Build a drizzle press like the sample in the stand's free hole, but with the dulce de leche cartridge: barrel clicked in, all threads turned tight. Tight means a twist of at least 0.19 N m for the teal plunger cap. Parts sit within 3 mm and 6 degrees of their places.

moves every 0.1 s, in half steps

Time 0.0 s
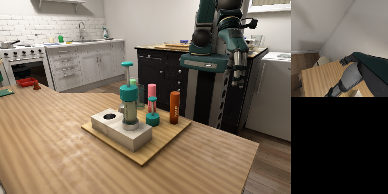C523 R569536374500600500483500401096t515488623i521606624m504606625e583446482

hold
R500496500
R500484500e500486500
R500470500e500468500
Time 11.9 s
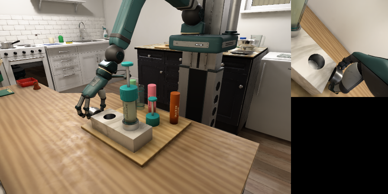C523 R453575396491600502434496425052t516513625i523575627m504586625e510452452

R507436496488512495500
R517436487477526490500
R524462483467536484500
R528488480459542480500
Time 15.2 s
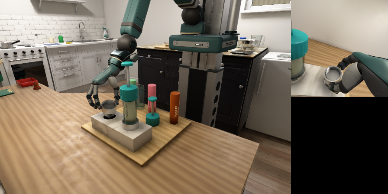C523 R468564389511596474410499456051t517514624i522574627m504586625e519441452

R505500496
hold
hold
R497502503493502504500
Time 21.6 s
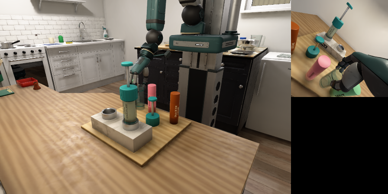C523 R496564427500600500430500429035t515522624i524571625m506573625e526425463

R500486500t503532490i498484496m500483494
R500460500
R497434497
R493416489
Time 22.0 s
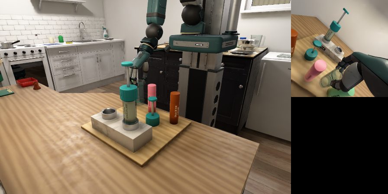C523 R496556427500600500430500429034t515522624i524571625m506572625e531419468

R479422470500498500500t503534488i498483495
R464444443500496500500t504538485i497481494m499480492
R450470424500496500500t505542482i497479493m499478491
R444486416500496500500t505544481i497478493m499477491
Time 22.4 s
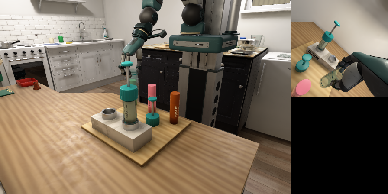C523 R489543416500600500431500427034t515523624i524571625m506572625e536415472

R446494415500496500500t505543481
R446498415
R449500421498498501500
R456500429498498501500
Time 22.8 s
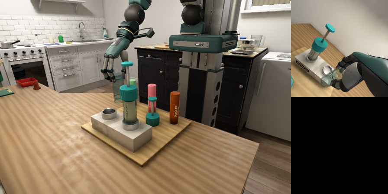C523 R477543397500600500433500426034t515523624i524571625m505572625e530422463

R463498442499498502500
R469498455499498502500
R479498470
hold
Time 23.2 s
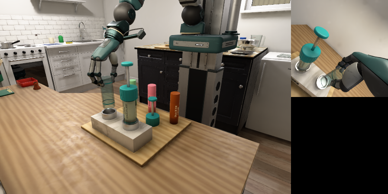C523 R470543388500600500434500425034t516523624i524571625m505572625e527428458

R499500498500500500500
hold
hold
R504512499501498502500
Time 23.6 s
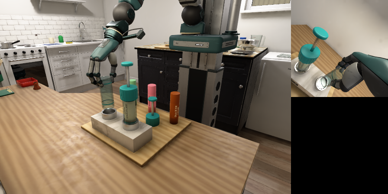C523 R470543387500600500434500425034t516523624i524571625m505572625e527428458

R505526496501496504500
R503532497
R501530498
R500532500500500500500
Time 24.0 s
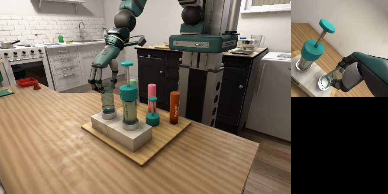C523 R470548386499600500436499423033t516523624i524571625m505572625e526431456

R501538502
R501540502
R503546503
R503544503
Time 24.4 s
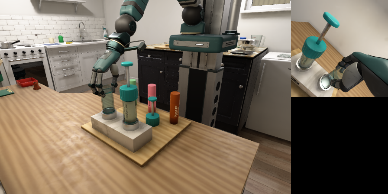C523 R470552386498600499436498423033t517523624i524569625m505572624e524434454

hold
Rm500479493
hold
hold
R501520504t501524493i499490497m501489497
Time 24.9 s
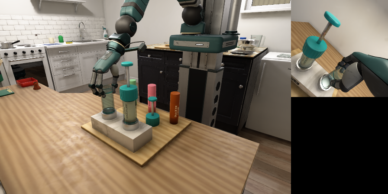C523 R470552386497600499436497423033t517522624i524569624m505571624e524434454

R501508504t500499500i500499500m500499500
R501506502t500498500i500502500m500502500
R501502502t500496500i500504500m500504500
Rt500490499i500511500m500510500
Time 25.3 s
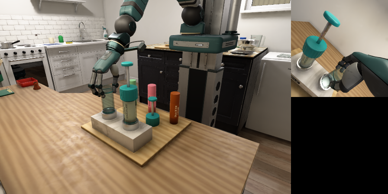C523 R470552386499600500436499423040t517519624i524573625m505575624e524433455

Rt499490500i499512501m501512501
Rt499494500i499507501m501506501
R500494500t499499501m501500501
R502470499t499502500i500499500
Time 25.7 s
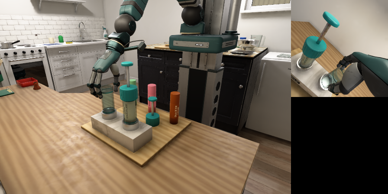C523 R470551386499600500436499423055t516511624i524582626m506582625e525433455

R509446502
R541446507500494500500
R576464513500490500500
R597488515500488500500
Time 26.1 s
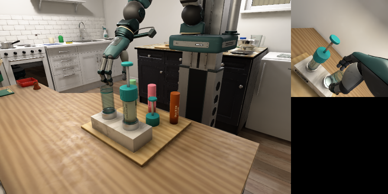C523 R482541388498600499440498420053t515513624i524581625m506581625e532424460

R604510515499486498500
R606520515501484498500
R608522514501484498500
R609522514499482498500
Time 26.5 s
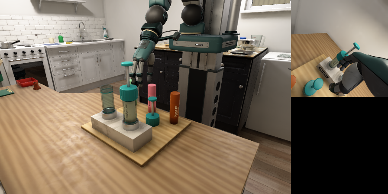C523 R505545392499600500450499414053t515513624i524581625m506581625e540419460

R608522514499482498500
R601520514501482498500
R590516511501484498500
R572514507499486498500
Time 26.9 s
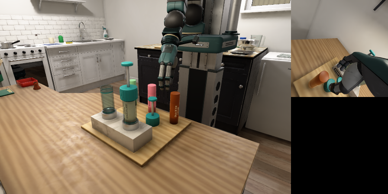C523 R525549395499600500461500408053t515513624i524581625m506581625e548417459

R553510506499490498500
R530506504
R511502501500498500500
R504502499
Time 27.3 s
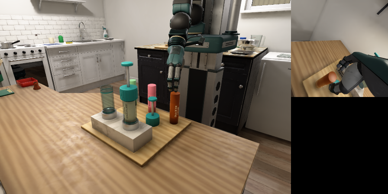C523 R530550396500600499465499406053t515513624i524581625m506581625e550417458

hold
hold
hold
R499516498t500504500i500498500m500498500
R501532496502500499500t501514499i500493500m500493499
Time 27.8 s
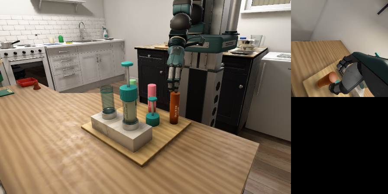C523 R530552395500600500465500406052t515513624i524581625m506581625e550418457

R501534496t500506500i500497500m500497499
R499528498t501516498i499491499m500491498
R501516502t499494501i500502500m500502501
hold
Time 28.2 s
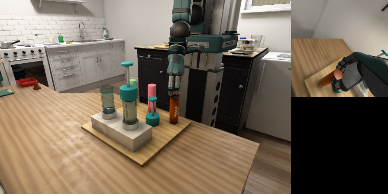C523 R530557395500600500465500406033t516526623i523574625m506574624e548422452

Rt499489501
Rt500495500
hold
hold
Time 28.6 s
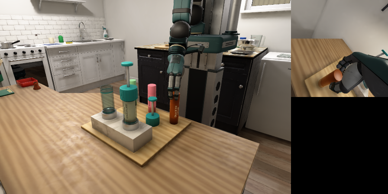C523 R531558395500600500465500406048t515515624i524578625m506578626e548422452

hold
Rt500504500i500496500m500496500
Rt500506500i500495500m500494500
Ri500495500
Rt500505500i500495500m500494500
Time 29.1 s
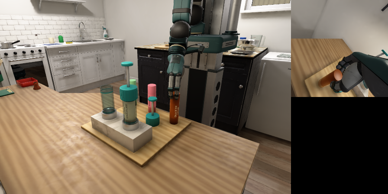C523 R531557395500600500465500406038t515520624i524574625m506573626e548422452

Rt500504500i500495500m500494500
Rt500504500i500495500m500494500
Rt500504500i500495500m500494500
Rt500499500i500495500m500500499
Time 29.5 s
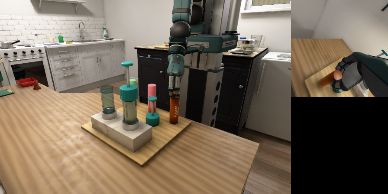C523 R531557395500600500465500406030t515523625i524568626m506568626e548422452

Ri500494500
Rt500505499i500498499m500496498
Rt501518496i499495498m500490497
Rt502523495i499493498m500489497
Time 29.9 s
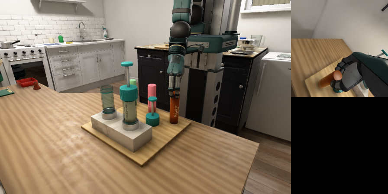C523 R531558395500600500465500406029t515523624i524566625m506567625e548422452

R498498501i499492498
R498478501t502521494i499491497m500488496
R500450500t501521494
R500422500
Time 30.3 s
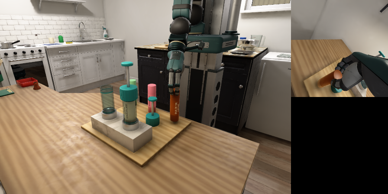C523 R530552395500600500465500406027t516524624i524566625m506567626e549419456

R500406500t502524492i498490497m499486495
R500400500t502527491i498488497m499485494
R498398501t502528490i498488496m499484493
R485402498500504500500i498487496
